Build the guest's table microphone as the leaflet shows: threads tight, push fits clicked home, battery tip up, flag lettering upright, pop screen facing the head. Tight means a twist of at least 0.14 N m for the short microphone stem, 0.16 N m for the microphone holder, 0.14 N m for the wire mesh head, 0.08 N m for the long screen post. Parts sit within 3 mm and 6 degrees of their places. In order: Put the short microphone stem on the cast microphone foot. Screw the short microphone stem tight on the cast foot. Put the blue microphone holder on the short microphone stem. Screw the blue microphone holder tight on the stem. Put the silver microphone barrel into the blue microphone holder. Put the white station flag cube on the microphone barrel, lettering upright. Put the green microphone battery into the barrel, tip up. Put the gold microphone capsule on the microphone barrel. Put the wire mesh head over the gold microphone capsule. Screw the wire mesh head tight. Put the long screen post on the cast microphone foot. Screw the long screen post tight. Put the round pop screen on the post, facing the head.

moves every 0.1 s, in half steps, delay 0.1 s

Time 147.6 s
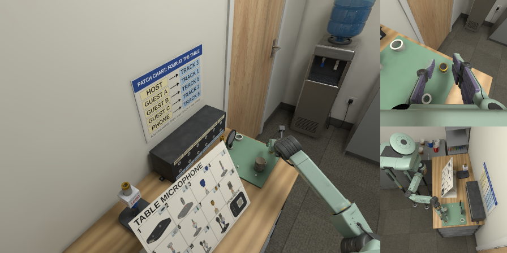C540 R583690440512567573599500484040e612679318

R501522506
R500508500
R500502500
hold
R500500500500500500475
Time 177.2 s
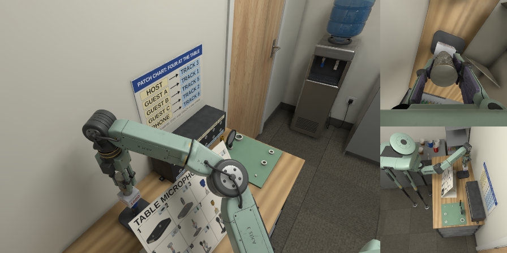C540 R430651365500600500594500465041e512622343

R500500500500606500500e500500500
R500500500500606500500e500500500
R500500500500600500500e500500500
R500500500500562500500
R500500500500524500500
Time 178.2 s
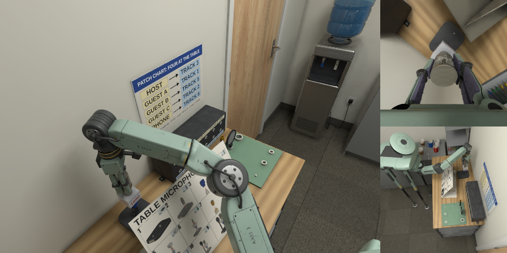C540 R430651365500600500511500401042e512621343

hold
R500500500500492500500
R500500500500454500500
R500502500500414500500
R500502500500398500500
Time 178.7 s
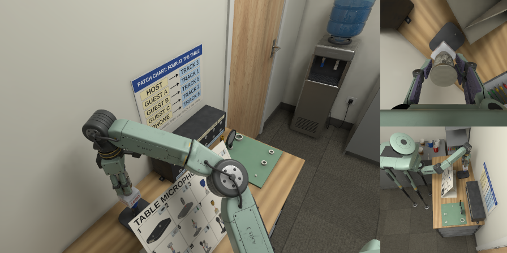C540 R430651365500600500518500402052e512622344

R500500500500392500500
R500500500500392500500
R500500500500394500500
R500500500500392500500
R500500500500392500500
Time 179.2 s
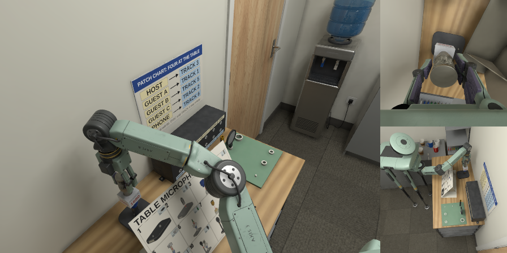C540 R430651365500600500595500470052e511627346

R500500500500392500500
R500500500500396500500
R500500500500394500500
R500500500501394498500
R500500500501392498500e498500499
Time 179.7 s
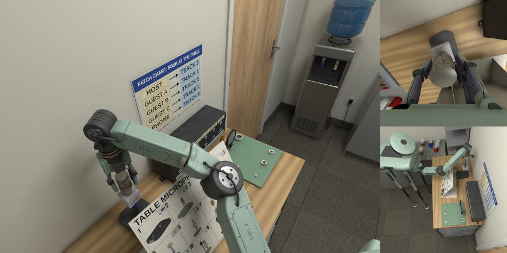C540 R430651365500600500575500566052e509630348

R498500499500394500500
R500500500500394500500e501498498
R500500500500392500500
R500500500500394500500e503498499
R500500500500392500500
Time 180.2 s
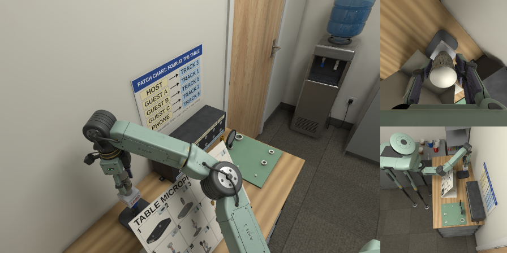C540 R430651365500600500483500599052e509631348

R500500500500392500500e501498498
R500500500500394500500
R500498500500392500500e500498500
R500500500500392500500
R500500500501392498500e501498498
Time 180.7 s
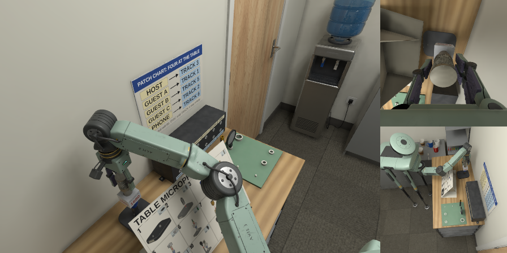C540 R430651365500600500411500546052e509631348

R500502500501394498500
R500500500500394500500e501498498
R500500500500392500500
R500498500500392500500e500498500
R500500500500400500500
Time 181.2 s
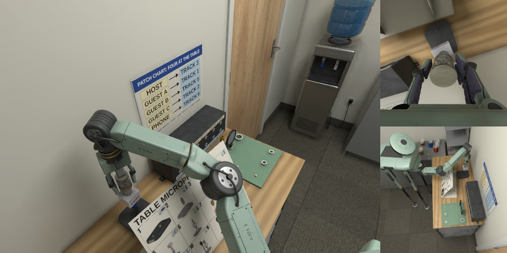C540 R430651365500600500420500440052e509631348

R500500500500440500500e501498498
hold
R500500500
R500500500500500500483
hold
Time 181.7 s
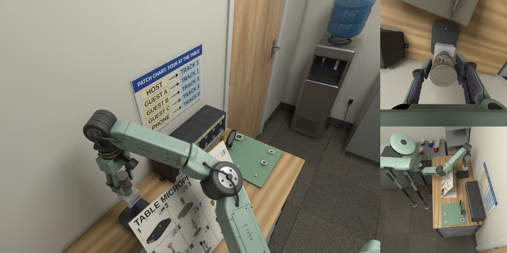C540 R430651365500600500457500410052e509631348

hold
hold
hold
hold
R500500500501508498493
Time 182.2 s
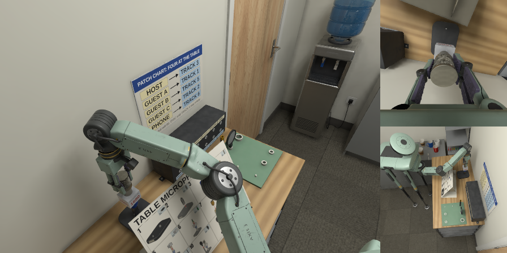C540 R430651365500600500457500410041e509631348

R500500500500546500504
R500500500500586500500
R500500500500602500500
R500500500500608500500
R500500500500608500500
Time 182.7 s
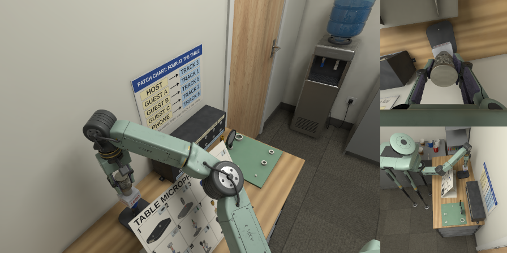C540 R430651365500600500417500445041e510629347

R500500500500608500500
R500500500500606500500
R500500500500608500500
R500500500500608500500
R498500499500608500500e502492497
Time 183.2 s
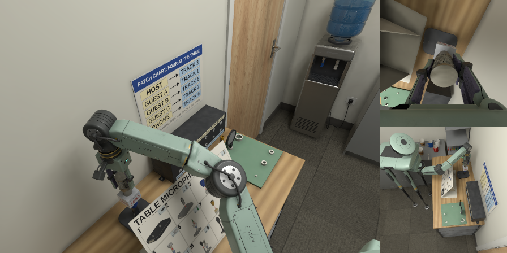C540 R430651365500600500409500542041e511625345

R498500499500608500500
R500500500500610500500e502494497
R499500502500608500500e499504502
R499500502500608500500
R499500502502608501500e500500500
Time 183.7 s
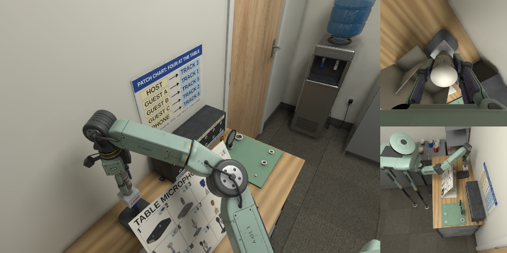C540 R430651365500600500479500598041e511623344

R499500502502608501500e501504503
R499500502500606500500
R499500502500606500500e498500499
R499500502502608501500
R499500502502608501500e501504503
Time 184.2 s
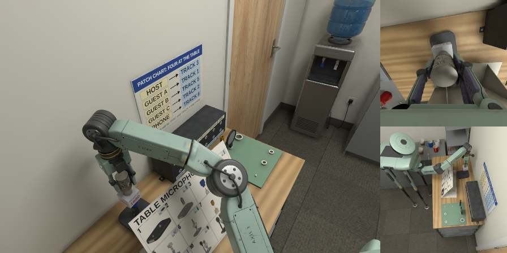C540 R430651365500600500578500562041e511623344

R499500502500608500500e498506503
R499500502500608500500
R502500501502608501500e503502502
R502500501502608501500
R499500502500606500500e502498497
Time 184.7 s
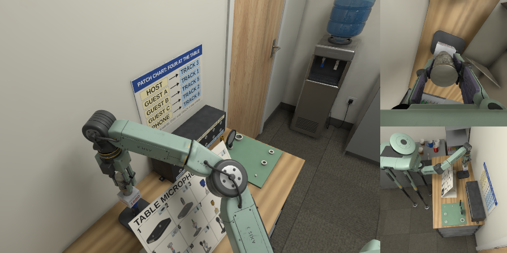C540 R430651365500600500594500465041e512623344

R500500500500608500500e499502502
R500500500500608500500
R502500501500602500500
R502500501500562500500
R500500500
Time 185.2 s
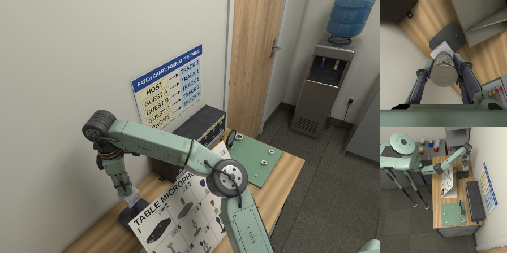C540 R430651365500600500522500402041e512622343

R500500500500504500500
hold
hold
R500500500500500500511
hold
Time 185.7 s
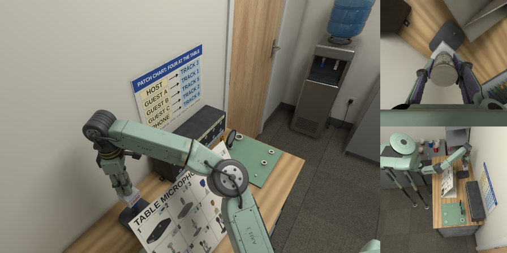C540 R430651365500600500511500401041e512621343

hold
hold
R500500500500492500500
R500500500500454500500
R500500500500414500500
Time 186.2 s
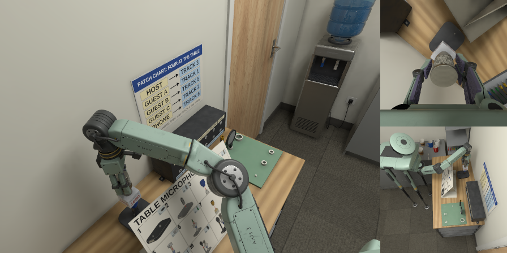C540 R430651365500600500514500401052e512621343

R500500500500396500500
R500500500500394500500
R500500500500392500500
R500500500500394500500
R500500500500394500500
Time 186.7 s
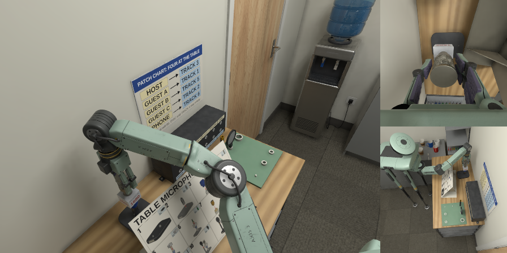C540 R430651365500600500588500452052e511626346

R500500500500392500500e494522510
R500502500500394500500
R500502500500392500500
R498500499500392500500
R500500500500394500500e497502501
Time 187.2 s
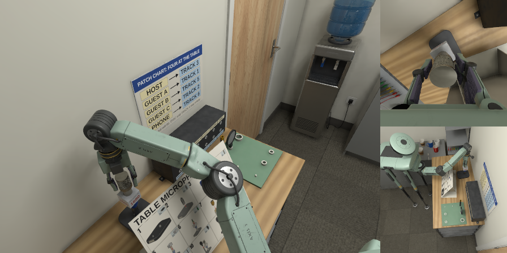C540 R430651365500600500587500550052e509630348

R500500500500392500500
R500500500500394500500e501498498
R500500500500394500500
R500498500500396500500e501498498
R500500500500392500500
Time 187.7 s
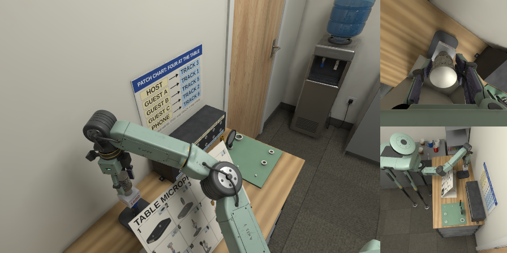C540 R430651365500600500513500599052e509631348

R500500500500392500500e503498499
R500500500500392500500
R500500500500394500500e501498498
R500500500500394500500
R500500500500394500500e500498500
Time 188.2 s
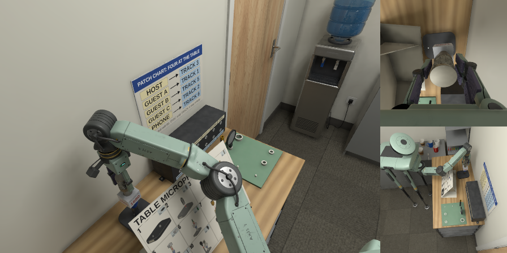C540 R430651365500600500416500555052e509631348

R500500500500392500500
R500500500500392500500e501498498
R500500500500394500500
R500500500500394500500e501498498
R500500500500394500500
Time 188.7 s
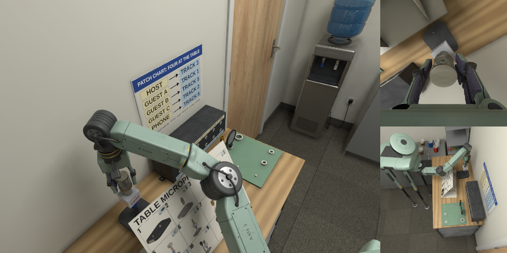C540 R430651365500600500410500457052e509631348

R500500500500400500500e500498500
R500500500500438500500
R500500500502478501500
R500500500500496500500
R500500500500500500483
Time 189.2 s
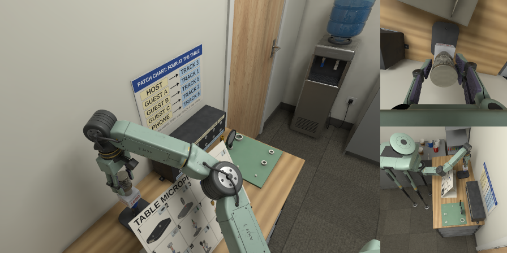C540 R430651365500600500457500410052e509631348

hold
hold
hold
hold
hold
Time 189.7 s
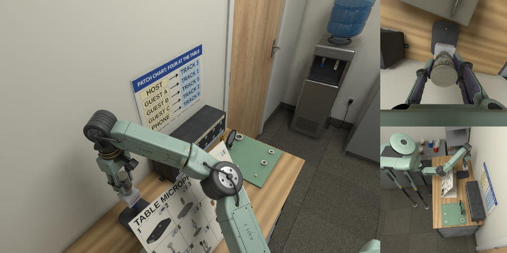C540 R430651365500600500457500410041e509631348

R500500500500508500492
R500500500500544500500
R500500500500582500500
R500500500500600500500
R500500500500604500500
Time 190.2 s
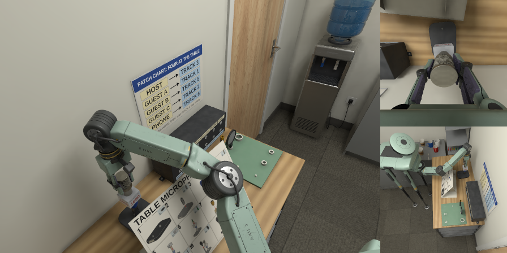C540 R430651365500600500431500428041e510630348

R500500500500604500500
R500500500500604500500
R500500500500604500500
R500500500500602500500
R500500500500604500500e508478488
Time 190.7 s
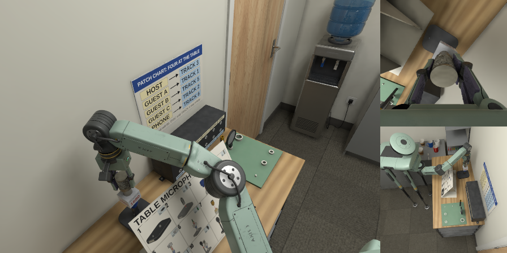C540 R430651365500600500400500508041e511626346

R500500500500602500500
R499500502500604500500e501498498
R499500502500598500500
R499500502500560500500
R502500501502522501500
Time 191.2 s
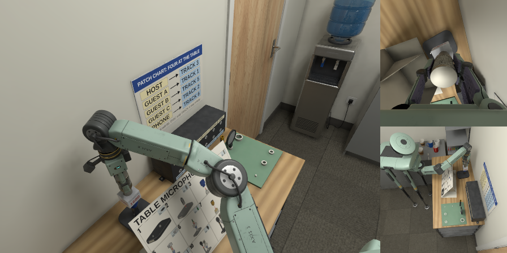C540 R430651365500600500458501591041e511623344

hold
hold
R502500501501502498518
hold
hold
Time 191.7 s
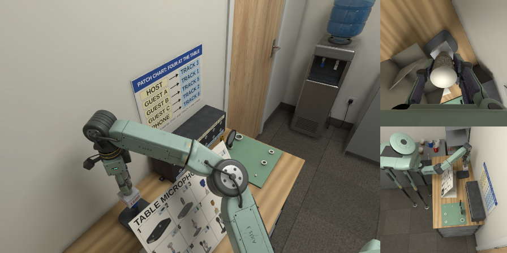C540 R430651365500600500467500594043e512623344

hold
hold
hold
R500496500
R500470500
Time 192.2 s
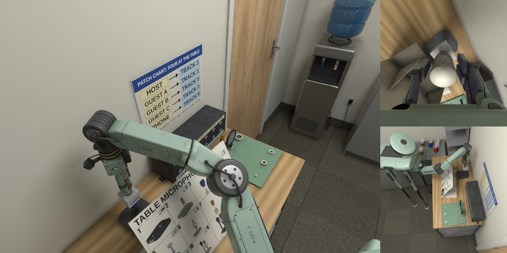C540 R430651365500600500467500595059e512622344

R502446501e477494488
R514460509500494500500
R529492521500486500500
R554508542500476500500
R573510553500468500500
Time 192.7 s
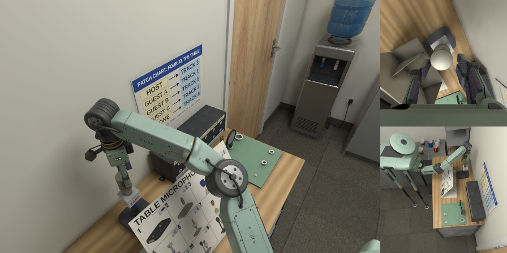C540 R435644368500600500460500592059e511622343

R585510561500464500500
R585510561498466499500
R587508565499466497500
R584508565501468498475
R586508566500470500500
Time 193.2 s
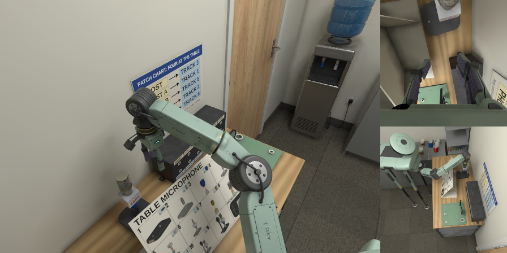C540 R455646383500600500435500576059e528625349

R587508567500470500500
R584508565501472498500
R584510565501474498500e536504499
R584510565501474498500e530502498
R584510565500476500500e523506501
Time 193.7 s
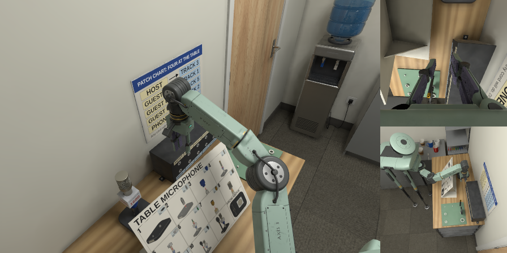C540 R479649402500600500417500555034e541628351

R586514566500478500500
R584516565501480498500
R582518564501482498500
R584520565501482498500
R582520564501484498500
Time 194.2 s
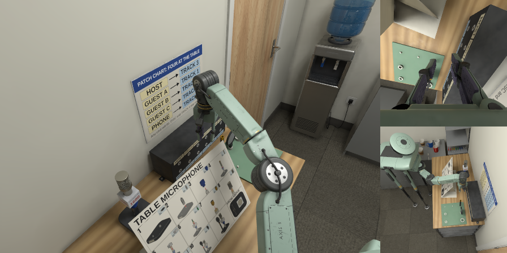C540 R505653422499600499407500536034e545631352

R574520559501486498500
R557518548503490499500
R536512532503494499500
R520506517
hold
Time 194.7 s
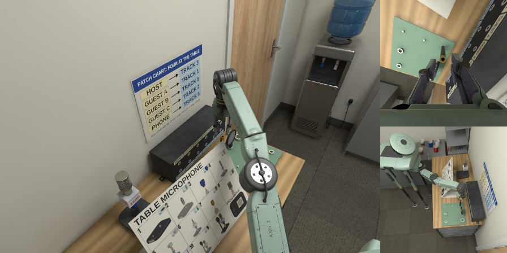C540 R521658434499600499404499526034e536634354

hold
hold
hold
hold
hold
R499510502
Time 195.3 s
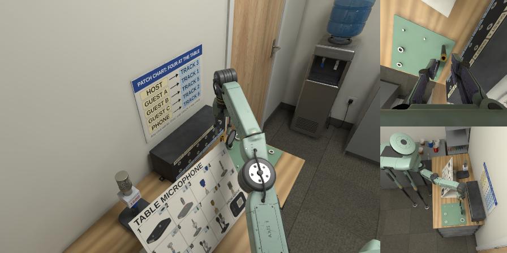C540 R521658435500600500404500526034e535634354

R500522500
R500534500
R501538498
R499532497
R500518500
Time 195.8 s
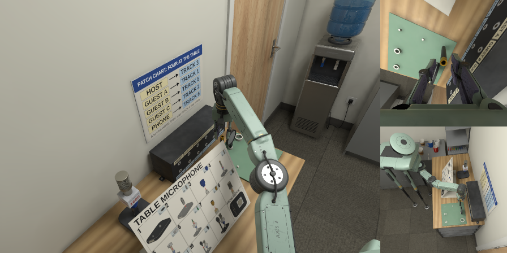C540 R521665435500600500404500527034e545637354

R500508500
hold
hold
R500500500500500500475
hold
hold
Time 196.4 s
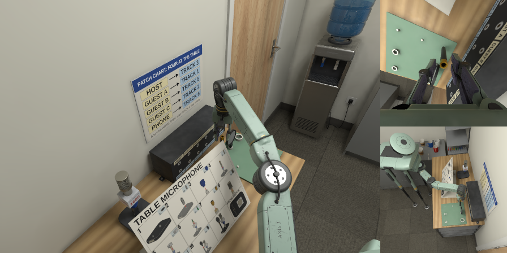C540 R521667434500600500404500527034e547639355

hold
hold
hold
hold
R500500500500500500494
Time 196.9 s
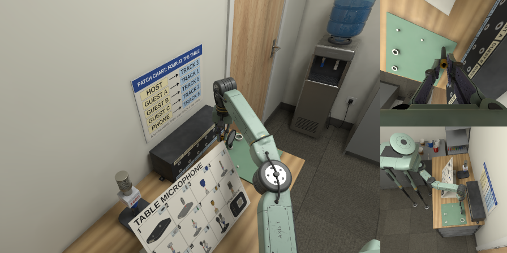C540 R521667434500600500404500527014e547639355

R500496500
R500476500
R498458499500498500500
R486466489500494500500
R473482476501488498500
